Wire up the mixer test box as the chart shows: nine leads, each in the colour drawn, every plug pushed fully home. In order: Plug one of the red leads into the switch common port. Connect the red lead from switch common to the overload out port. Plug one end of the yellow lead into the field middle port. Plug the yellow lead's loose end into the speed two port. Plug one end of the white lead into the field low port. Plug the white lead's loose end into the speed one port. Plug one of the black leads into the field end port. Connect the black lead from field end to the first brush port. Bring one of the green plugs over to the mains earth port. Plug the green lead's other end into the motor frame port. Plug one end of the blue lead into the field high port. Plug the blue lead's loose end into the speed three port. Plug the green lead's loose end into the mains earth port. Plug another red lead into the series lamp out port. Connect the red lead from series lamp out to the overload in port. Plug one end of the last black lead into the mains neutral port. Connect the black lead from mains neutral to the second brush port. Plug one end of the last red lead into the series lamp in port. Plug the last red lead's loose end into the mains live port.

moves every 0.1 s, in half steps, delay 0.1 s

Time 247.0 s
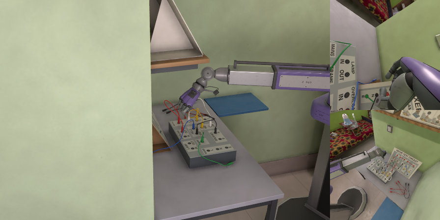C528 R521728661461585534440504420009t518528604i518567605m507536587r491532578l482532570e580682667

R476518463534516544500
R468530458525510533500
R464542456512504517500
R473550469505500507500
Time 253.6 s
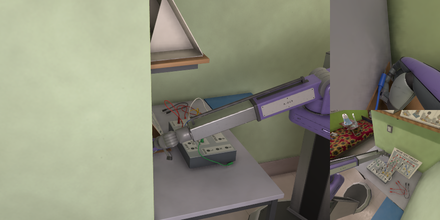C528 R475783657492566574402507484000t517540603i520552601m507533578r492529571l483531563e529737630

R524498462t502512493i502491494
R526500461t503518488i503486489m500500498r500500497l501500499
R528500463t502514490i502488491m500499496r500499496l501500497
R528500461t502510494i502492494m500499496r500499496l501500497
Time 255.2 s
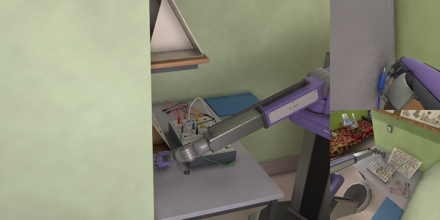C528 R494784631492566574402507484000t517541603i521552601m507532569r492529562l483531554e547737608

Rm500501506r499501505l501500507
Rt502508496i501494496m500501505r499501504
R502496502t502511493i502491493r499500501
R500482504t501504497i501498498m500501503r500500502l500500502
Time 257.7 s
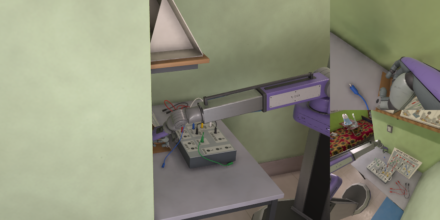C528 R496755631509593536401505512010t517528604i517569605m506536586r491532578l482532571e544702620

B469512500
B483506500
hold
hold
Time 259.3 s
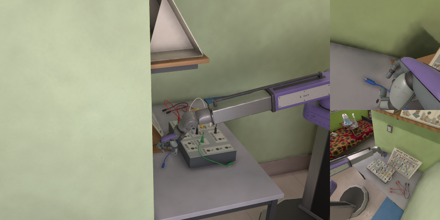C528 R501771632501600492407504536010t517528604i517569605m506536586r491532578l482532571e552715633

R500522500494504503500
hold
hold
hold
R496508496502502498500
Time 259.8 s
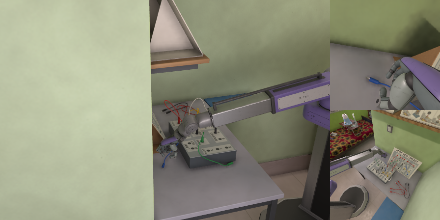C528 R500774632499599490408503538010t517528604i517569605m506536586r491532578l482532571e552718634

R491520491506502497500
R485530488513502495500
R483534486513502495500
R487534489510502497500
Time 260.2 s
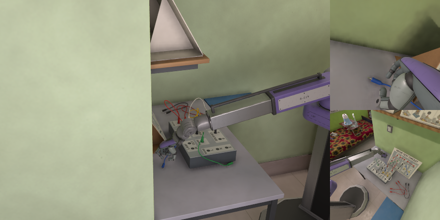C528 R498779630502600495408504540010t517528604i517569605m506536586r491532578l482532571e547723628

R494530495
R500522500
R502512500
hold
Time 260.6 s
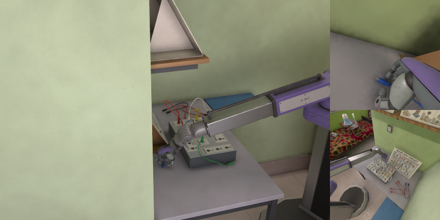C528 R497785629503600498409503540010t517528604i517569605m506536586r491532578l482532571e546728627

hold
Rt500501500
Rt500504500i500497500
hold
hold
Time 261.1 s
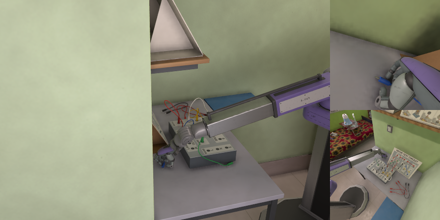C528 R497785629503600498409503540005t517531604i518567605m506536586r491532578l482532571e546728627

Rt500502500i500497500
hold
Rt500502500i500497499
Ri500497499
Rt500502500i500497499
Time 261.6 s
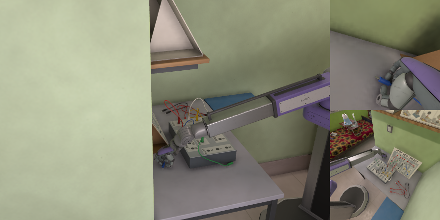C528 R497785629503600498409503540001t517534604i518563604m506536586r491532578l482532571e546728627

Rt500502499i500497499
Rt500502499i500497499
Rt500502500
Rt500502500i500497499
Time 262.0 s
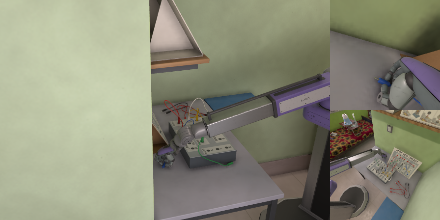C528 R497785629503600498409503540000t517536604i519561604m506536586r491532578l482532571e546728627

Rt500503500
Rt501499499i500501500
Rt501501498i500499499m500500499r500499499l501500499
Rt501503497i501496498m500498496r500499496l502500497
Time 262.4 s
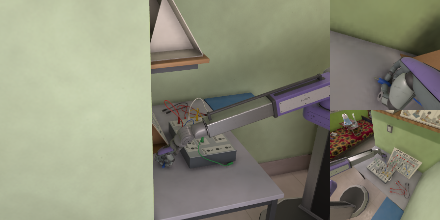C528 R497785629503600498409503540000t518536603i519561604m506536586r491532578l482532570e546728627

Rt500505498i501494498l502499496
Rm500498496r500499496l502499496
Rt500506498i501495498m500498496r500499496l502499496
Ri501495498m500499496r500499496l501499496
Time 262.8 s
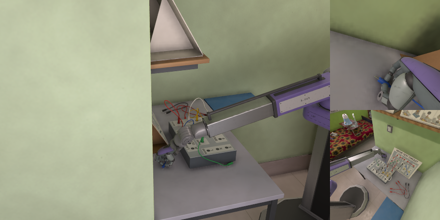C528 R497785629503600498409503540000t518537604i519558603m506533581r492530573l483530565e546728627

Rt501507497m501499496r500499496l501500496
Rt501507496i501495498m501499496r500499496l501500497
Rm500499496r500499496l501500497
Rm500499496r500499496l501500497
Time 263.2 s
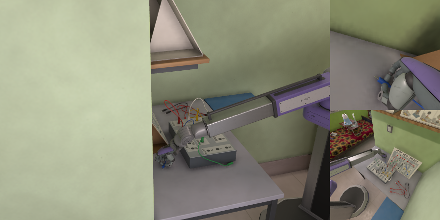C528 R497785629503600498409503540000t518538604i520558603m507532575r492529568l483530559e546728627

hold
Rm500500497r500500496l500501499
hold
Rt500504498i500497499m500500499r500500499
Rt500499500i500499500m500500502r500500502l501499501
Ri500501500m500500502
Rt500499500r500500501
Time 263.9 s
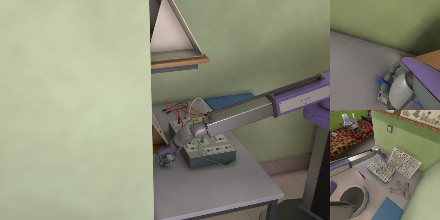C528 R497785629503600498409503540000t518537604i519558604m507532573r492529567l483530558e546727627

Rt500499500i500501500
Rt500498501i500501500
Rt500495501i500504501
Rt500496501i499505501
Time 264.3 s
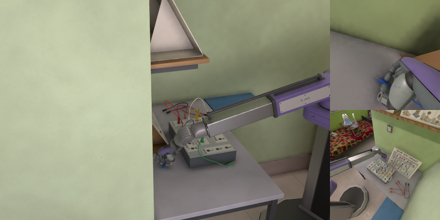C528 R497785629503600498409503540000t518535604i519560604m507532574r492529567l483529559e546728627

Rt500498499i500503501m500500501
Ri500501500m500502506r500500503l500501505
R502498502i499500500m500503509r500500505
R502500502m499503509r499500505l499502508
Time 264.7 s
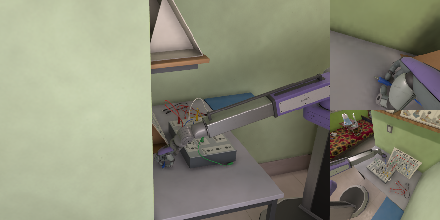C528 R497785629503600498409503540001t518532604i519564604m507533577r492529570l483530561e546728627

Rt500504500i500497500m499503508r499503507l499502509
Rt499505500i500496499
Ri500496499
R500498500t500502500i501496499
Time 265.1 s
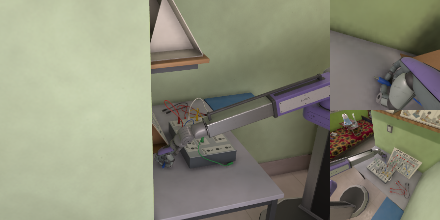C528 R497786629503600498409503540000t517536604i518561604m506536587r491531578l482532570e546728627

Rt500498500i500499500
Rt501501498i501497499m500499498r500499498l501500499
Rt501504497i501495498m500498496r500499496l502499496
Rt501505497i501495497m500498496
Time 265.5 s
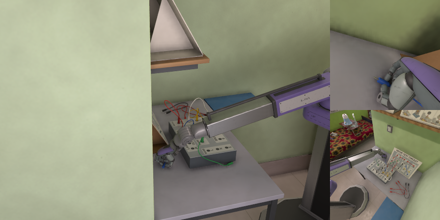C528 R497786629503600498409503540000t518536603i519559604m506536586r491531577l482532570e546728627

Rt500507498i500494497m500498496r500499496l502499496
Ri501494497m501498496r500499496l502500496
Rt500507497m501499496r500499496l501500496
Rm500499496r500499496l501499496
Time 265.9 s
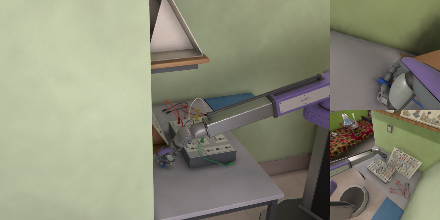C528 R497786629503600498409503540000t518537604i519558604m507533580r492530572l484530563e546728627

Rm500499496r500499496l500500497
Rm500499496r500499496l500500497
Rm500499496r500499496
Rm500499496r500500496l501501498
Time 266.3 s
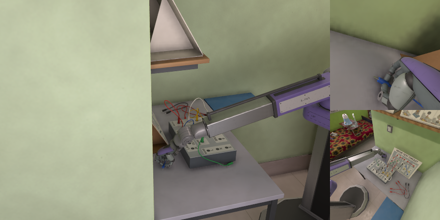C528 R497786629503600498409503540000t518537604i520558604m507532576r492529568l483530559e546728627

hold
R502492500t501508496i501492496m500501498r500500497
R504468502t502514492i502487492r500501497l500500501
R507438507t503517488i503484488m500501499
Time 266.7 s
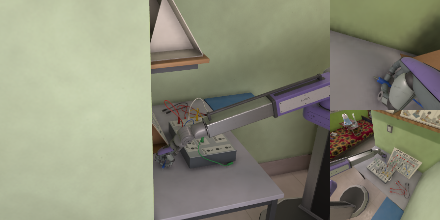C528 R497784629503600498409503540000t518537604i519558604m507532572r492529566l483531557e546726627

R512416517t503518488m500500499l500500501
R519408526502498498500t502519487i503484489m500500499r500500498
R528402539504490496500i503485490m500500499l501500500
R537396550508482497500
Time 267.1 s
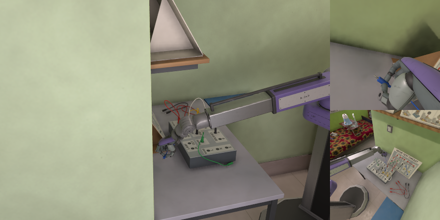C528 R500765634504600500407503538000t518538604i519557603m507532571r492529565l483531557e550710631

R546402561510474497500
R551408568512468497500
R554416576510464499500
R558422580506462501500
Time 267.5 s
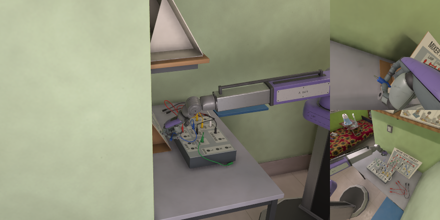C528 R509749646504600508402502521000t518538604i519557603m507532570r492529564l483531557e561694645

R562430585502460500500
R563436589498460500500
R565444593498460500500
R568452598498458500500
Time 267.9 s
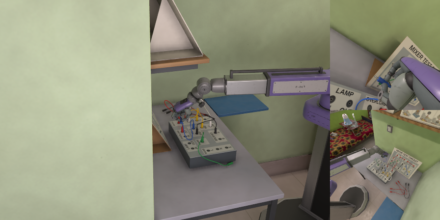C528 R521735663501600510400502493000t518538604i519557603m507532570r492529564l483531557e575683666

R568460598502456500500
R568468600506456503500
R570478600512456505500
R572486602519454510500
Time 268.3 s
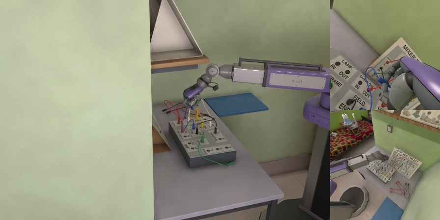C528 R535727683496599512407500463000t518538604i519557603m507532570r492529564l483531557e588677688

R568496596529456515500
R563506589534458522500
R560514581539462528500t502519486m500500499
R555522572539464534500
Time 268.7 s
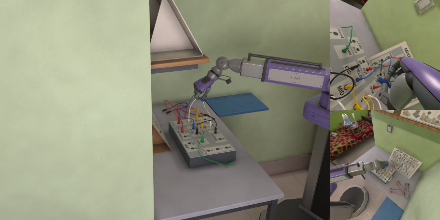C528 R548727703477593528423500436000t518538604i519557603m507532570r492529564l483531557e604680702

R548528561538468538500
R544538557538472540500
R543552553534476540500
R541568551528478537500
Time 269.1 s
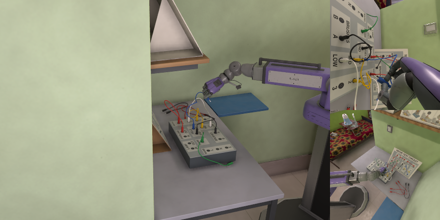C528 R557734718442570542440499420000t518538604i519557603m507532570r492529564l483531557e622693708

R536582538518486524500
R528586521
R518578504502500500500
R506564497
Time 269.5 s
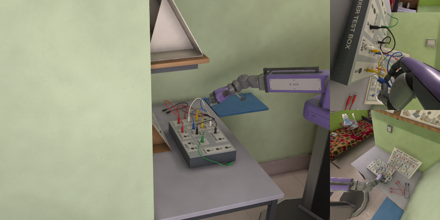C528 R563749723433560543446499416000t518538604i519557603m507532570r492529564l483531557e629710712

R485544492
R467526493
R454514493
R452508493t503519485i503485490
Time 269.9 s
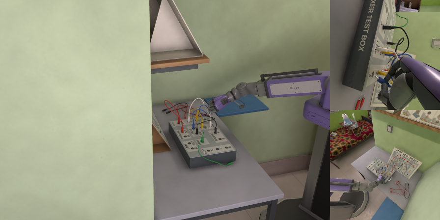C528 R559757722433560544445500416000t518538604i519557603m507532570r492529564l483531557e624716712

R456504493t502518487i504483488
R466500494
R480498496
hold
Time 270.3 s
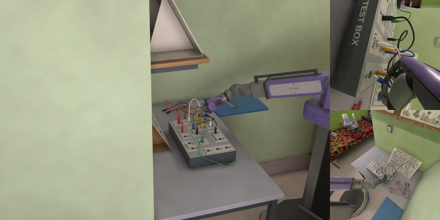C528 R550758721433560544445500416000t518538604i519557603m507532570r492529564l483531557e617717712

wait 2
R500500500
hold
R498502498
hold
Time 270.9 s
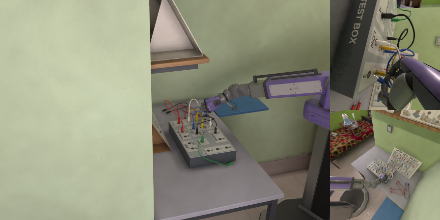C528 R550758721433560543445500416000t518538604i519557603m507532570r492529564l483531557e617717712

hold
hold
R502504502
R502510504
R502510502
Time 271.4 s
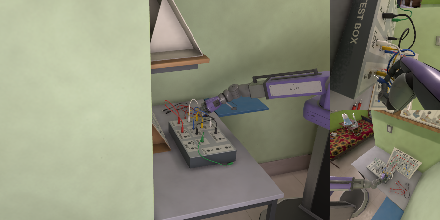C528 R550759722433560543445500416000t518538604i519557603m507532570r492529564l483531557e617718712

R502508500
R502508500
R500508500
R504504496
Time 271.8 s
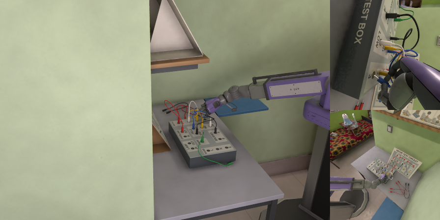C528 R550761722433560544445500416000t518538604i519557604m507532570r492529564l483531557e617720712

R507500493
R511500493
R511500493
R511500493
